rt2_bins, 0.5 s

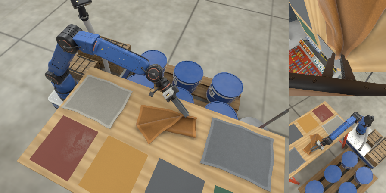R 346 977 879, 30 81 -50, -76 -11 -64, 20. Camera 801 931 1711, -48 -20 -86, -40 92 1

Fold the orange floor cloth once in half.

0 182 84 157 92 171 126 180
